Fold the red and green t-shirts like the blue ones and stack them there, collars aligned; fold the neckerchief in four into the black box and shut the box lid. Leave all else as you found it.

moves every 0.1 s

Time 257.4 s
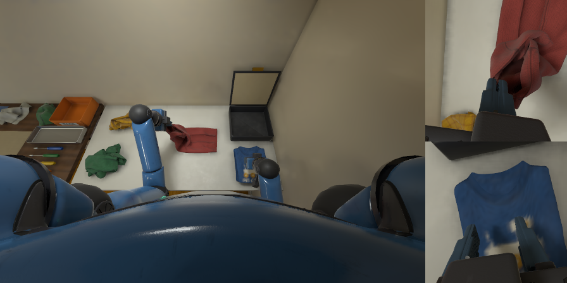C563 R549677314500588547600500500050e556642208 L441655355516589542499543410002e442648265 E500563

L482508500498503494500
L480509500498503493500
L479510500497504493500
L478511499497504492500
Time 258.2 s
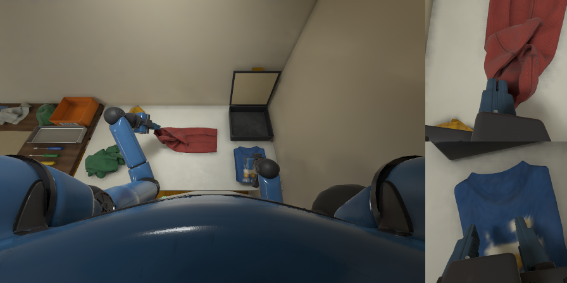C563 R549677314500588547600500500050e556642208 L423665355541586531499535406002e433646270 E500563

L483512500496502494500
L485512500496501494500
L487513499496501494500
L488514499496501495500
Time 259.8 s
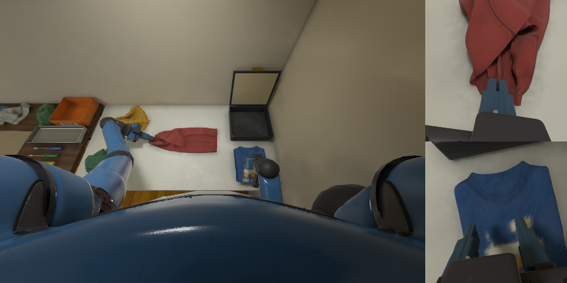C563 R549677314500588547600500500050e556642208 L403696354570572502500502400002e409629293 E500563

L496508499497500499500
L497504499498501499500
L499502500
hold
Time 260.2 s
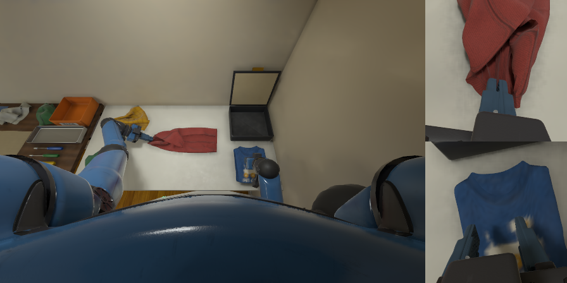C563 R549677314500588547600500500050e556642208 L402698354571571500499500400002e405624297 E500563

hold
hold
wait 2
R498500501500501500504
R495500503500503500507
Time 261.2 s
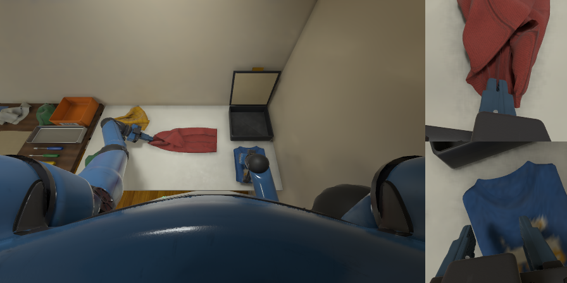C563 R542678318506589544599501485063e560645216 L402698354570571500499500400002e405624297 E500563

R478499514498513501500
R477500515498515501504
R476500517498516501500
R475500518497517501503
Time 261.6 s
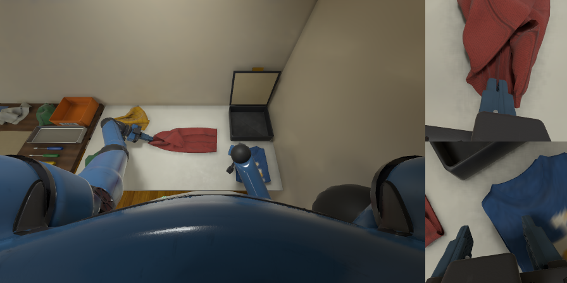C563 R532678325515591539593501462070e559649233 L402698354570571500499500400002e405624297 E500563

R474500519497518501500
R474499519497518502503
R475499518498518502500
R477500517498518501504
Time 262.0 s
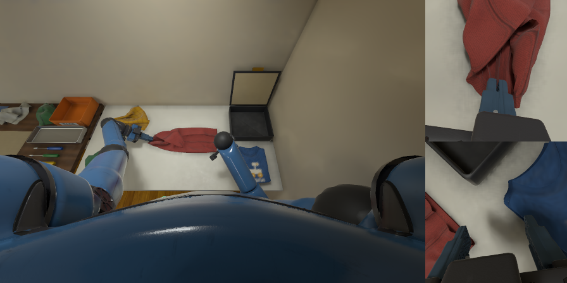C563 R520678333523592530578501438077e550650250 L402698354570571500499500400002e405624297 E500563

R479500516498517502500
R481500516498516502503
R483500514498515501500
R486499513498514501500
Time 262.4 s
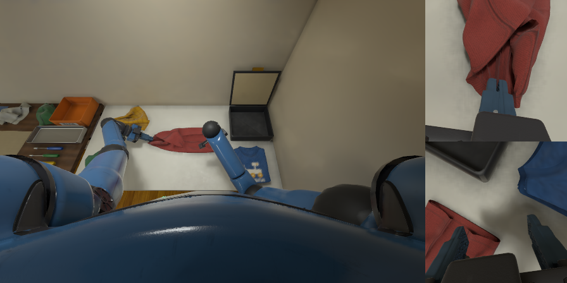C563 R512678340528594521560500420080e540648264 L402698354570571500499500400002e405624297 E500563

R489501512499513502500
R491503511499513502504
R492505510499514502500
R492506511500514502500
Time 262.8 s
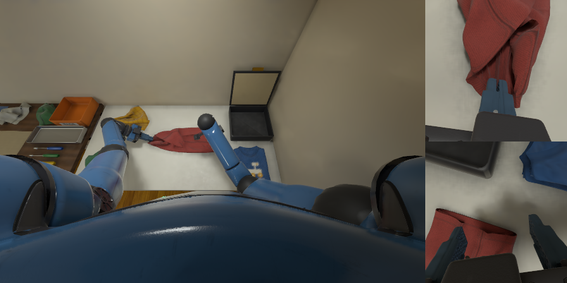C563 R508680345529595513542500409084e535645272 L402698354570571500499500400002e405624297 E500563

R492508512500514502500
R492510511499515502504
R493512510499514503500
R493512510500513503500
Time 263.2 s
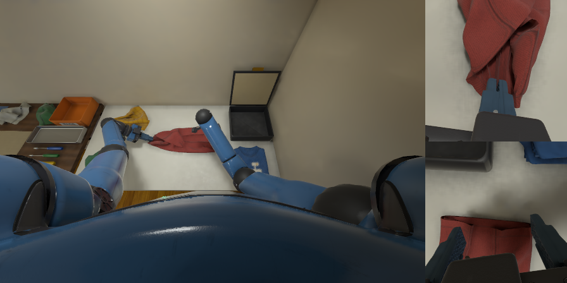C563 R505684350528596506521500402088e531641279 L402698354570571500499500400002e405624297 E500563

R494512509500513502500
R495512508500512502504
R495513507500509502500
R496512506500507501500
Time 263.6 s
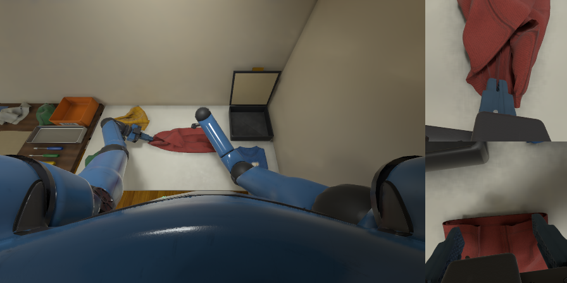C563 R502690353527596501505499400092e529638285 L402698354570571500499500400002e405624297 E500563

R498511504501506501500
R499509502501504501500
R500509500
R500509500
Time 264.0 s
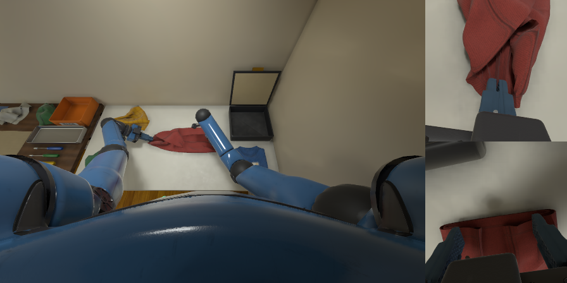C563 R502695354526597500500500400092e528637286 L402698354570571500499500400002e405624297 E500563

R500509500
R500508500
R500508500
R500507500
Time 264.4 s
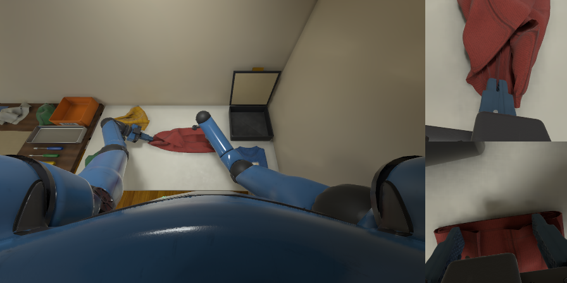C563 R502699354526597500500500400092e528637286 L402698354570571500499500400002e405624297 E500563

R500505500
R500503500
hold
hold
R500501502500498500500 L500500496499498500500
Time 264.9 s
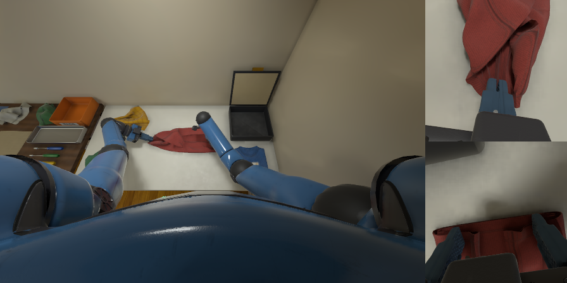C563 R502699355526597500500500400092e528637286 L402698354570571500499500400002e405624297 E500563

R500502504500496500500 L500499492499496501500
R500501506500495499500 L501499488500494502500
R501501508500494499500 L502499485500494502500
R501502510500492499500 L503500484500493502500
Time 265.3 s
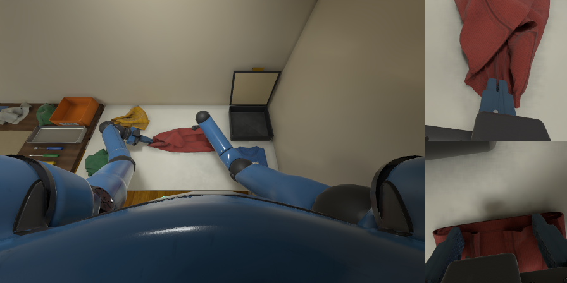C563 R502700357527596502507500400092e527636288 L402698350568573505507500400002e411633287 E500563

R500501512500491499500 L503500484500492502500
R500501513500491499500 L505499483500491502500
R500501513500491499500 L506499481499491502500
R500501513500490499500 L506499481499491502500
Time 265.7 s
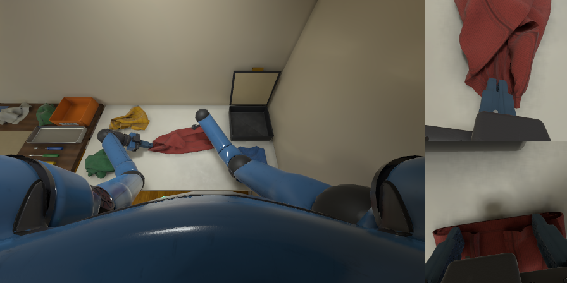C563 R502699362528596505520499402092e526634291 L404697342564575514521500402002e419642275 E500563

R499501514501490499500 L507499481499491502500
R499501514501490499500 L509499482499490502500
R499502513500490499500 L509499483499490502500
R499501512500491499500 L509500484499491502500
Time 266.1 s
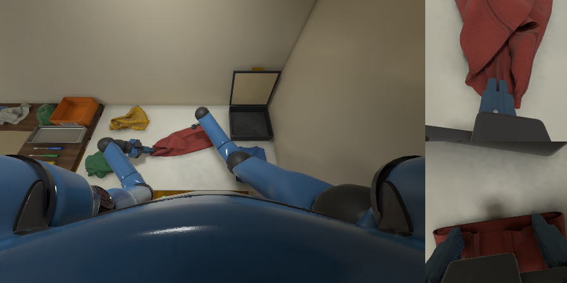C563 R501699368528596510534500406092e524631294 L408697334559578522535500406002e428647263 E500563

R499501512500491499500 L510500485499492502500
R499502511501492500500 L510500486499493502500
R498501510501493500500 L509501488499494502500
R499501508500494499500 L507501490499494502500
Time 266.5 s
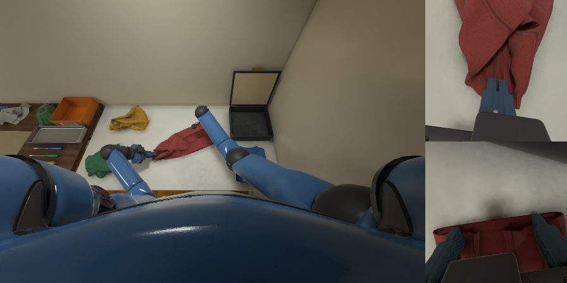C563 R500699373527595514545500411092e524629297 L412697327553580527545500411002e436650254 E500563

R499502506500495499500 L506500492499495501500
hold
R500501501
L500500500
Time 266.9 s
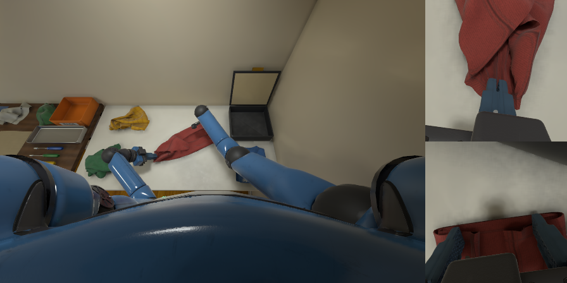C563 R500699374527595515549500413092e523629298 L413697325551581529549500413002e439650251 E500563

hold
hold
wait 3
R500502502500498500500 L503501498498498503500
R501502505500497500500 L506501496497497505500
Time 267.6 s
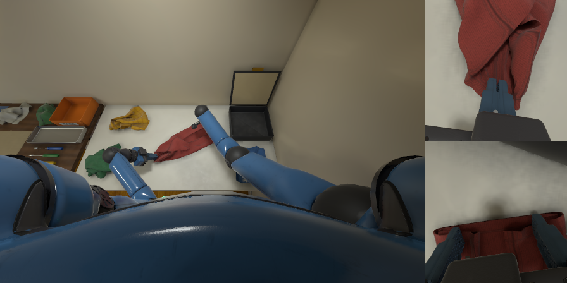C563 R500699375527595516551500414092e523628298 L414697324548583528551500414002e440650251 E500563

R501501506500496499500 L508501495497496506500
R501501506501495499500 L509500494496496506500
R501502507501495499500 L510500493496495506500
R501501507500495499500 L510501492496495506500
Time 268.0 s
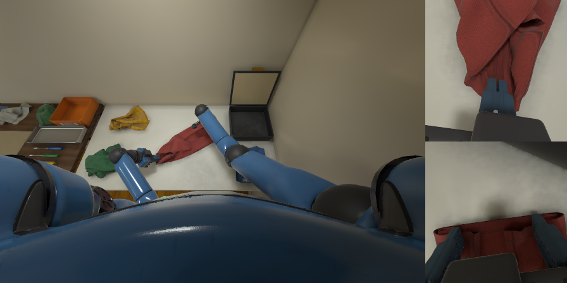C563 R500699378527595518556500417092e523627299 L418697322539588527556500417002e445650245 E500563

R501501508500494499500 L512501492496494506500
R501502509501493499500 L513501491496494505500
R500501509501493499500 L514501490496493505500
R500501509501493499500 L514501491496493505500
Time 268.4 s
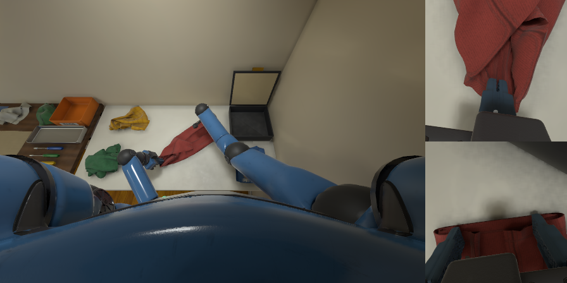C563 R500699382526594522564500423092e522626301 L424698318528593524564500423002e450650238 E500563

R499502509501493499500 L515500491495493505500
R499501509501492499500 L516500490495493505500
R499501509501492499500 L517501489495492505500
R498501509501492499500 L518501490495492505500
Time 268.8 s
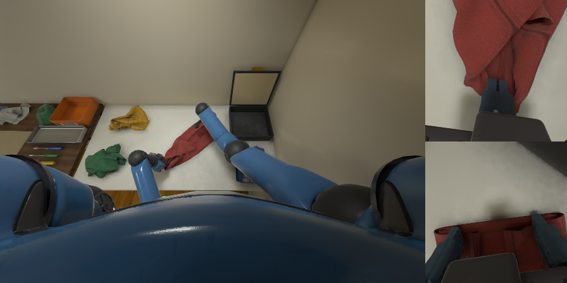C563 R499699385525593526573500431092e522624302 L431698313518596520573500431002e452648229 E500563

R498501509501492499500 L519501490495492505500
R497501509501491499500 L519501490495491504500
R497502509501491499500 L520501490495491504500
R497501508501491499500 L521501491495492503500
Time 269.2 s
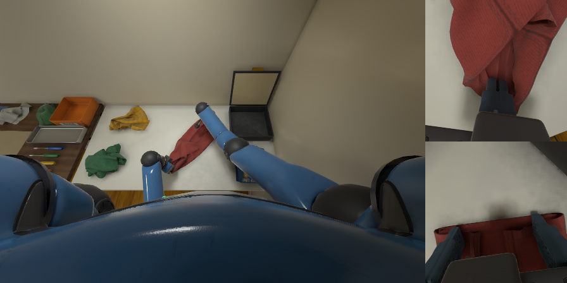C563 R498699389522593530581500441092e521623304 L440698309509599514581501442002e449647222 E500563

R496501508501491499500 L521501491496492502500
R496502508502491499500 L521500491498491500500
R496501507502491499500 L521500491499491499500
R495501506501491499500 L522500491500491499500
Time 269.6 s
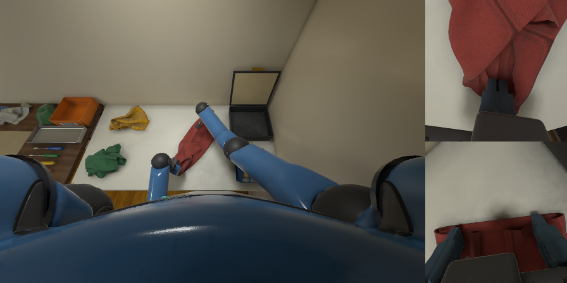C563 R496699392519592535588500453092e521622304 L450698305506599512588500453002e444646218 E500563

R494502506501491500500 L522500492500491500500
R495502505501491500500 L522500493500491500500
R495501505502491499500 L522500494500492499500
R495501505502491499500 L521500494500492499500
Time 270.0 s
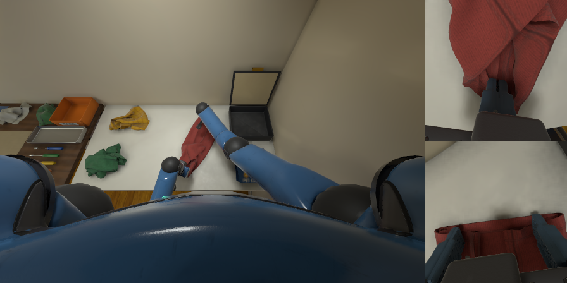C563 R494699394515591539594500465092e521622304 L459698301504599514594501465002e437645216 E500563

R494502504501491500500 L521500494499492500500
R494502503501491500500 L521500495499492500500
R494501502501492500500 L521500496500492499500
R494501502501492500500 L520500496500492499500
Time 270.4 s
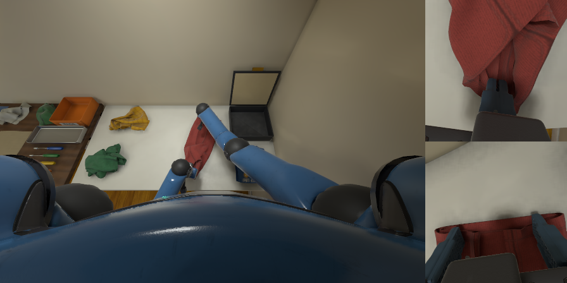C563 R491699396510590542597500477092e521623304 L469698299503599514597501477002e432645219 E500563

R494502502502492500500 L519500496500493500500
R495502501502492500500 L518500497500493500500
R495501500501493499500 L518500497499493499500
R495501500501494500500 L517500497499494499500
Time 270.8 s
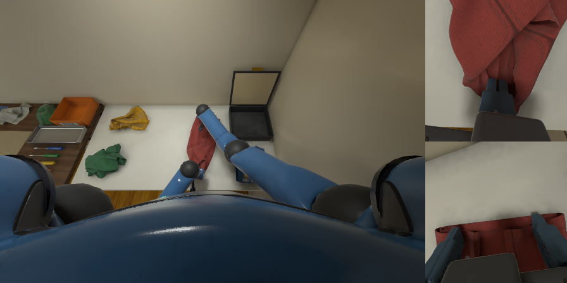C563 R489699396507589545599500486092e522624302 L476698298501599514599500486002e429646225 E500563

R495502501501494500500 L516500498500494500500
R496502500501494500500 L515500499500494500500
R496502499500494500500 L513500499500495500500
R496502499500495500500 L512500499500496499500
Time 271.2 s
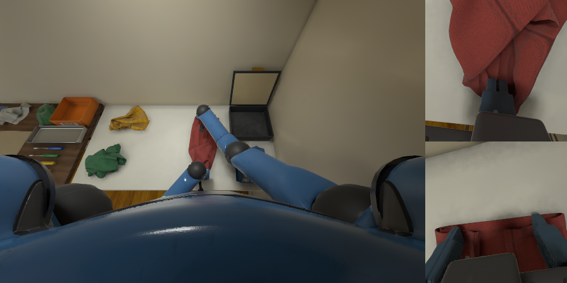C563 R487699396502589546600500496092e523625301 L483698297500599514600501496002e429647229 E500563

R496502499501496500500 L510500499500496499500
R497502499501496500500 L508500499499497500500
R498502499 L505500500499498500500
hold
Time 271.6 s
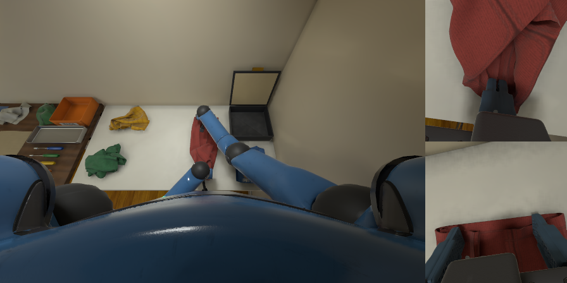C563 R486699396500588547600500500092e523626300 L486699297500599514600500500002e431648232 E500563

hold
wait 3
R500499500 L500501500
R500495499 L500502500
R499489500 L500504500
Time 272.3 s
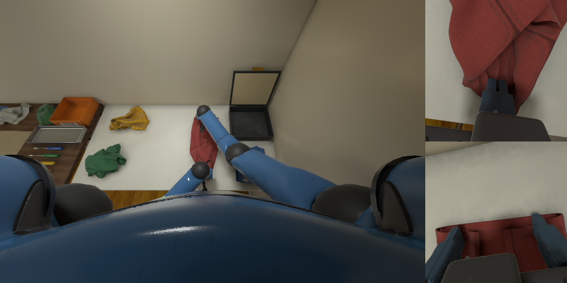C563 R486698396500588547600500500092e523627300 L486699297500599514600500500002e431648232 E500563

R499484500 L500505500
R500482500 L500504500
R500482500 L500503500500500500510
R500483500 L500503500500500500507
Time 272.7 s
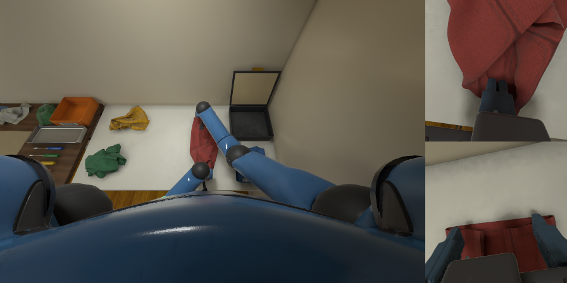C563 R486690396500588547600500500092e524628299 L486700297500599514600500500002e431648232 E500563

R500486500 L500503500500500500514
R501489498499500500500
R503491495499500500494 L500501500500500500512
R506493490499500500500
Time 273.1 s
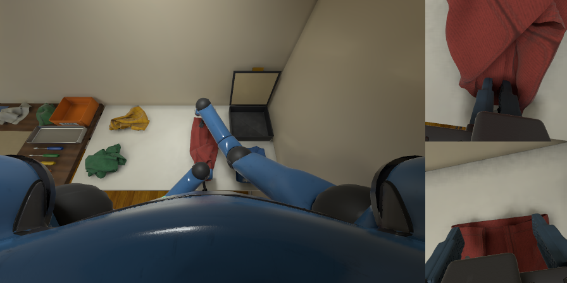C563 R487685395500589547600500500092e525629297 L486701297500599513600500500019e431648232 E500563

R509493486499500500491 L500501500500500500512
R511492482498500500500
R512493478498500500491 L500501500501500500508
R514494475498500500500
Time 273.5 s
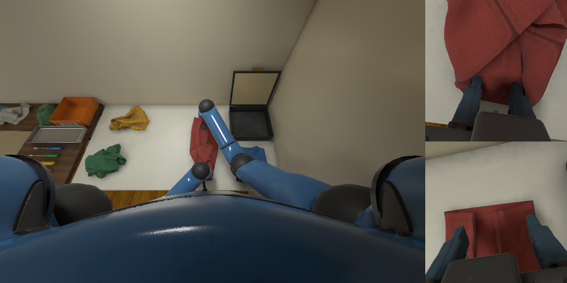C563 R491682387500590545600500500079e529635290 L486701297500599514600500500038e430648232 E500563

R516494473497500500496 L500501500500500500509
R517494471497500500500
R517494469497501500496 L500501500500500500508
R517495468497501499500
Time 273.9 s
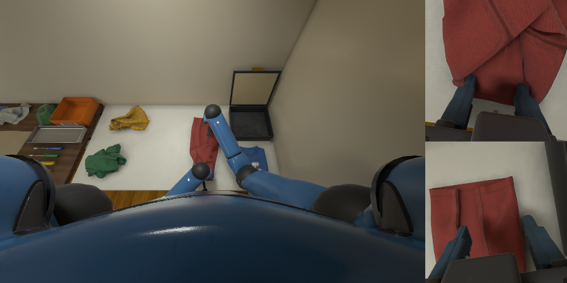C563 R499679374500591541600501500071e535642280 L486701297500599514600500500053e430648232 E500563

R516496468497500499496 L500501500500500500509
R516497468497500500500
R516497468497500500497 L500501500500500500508
R515497469497500500500
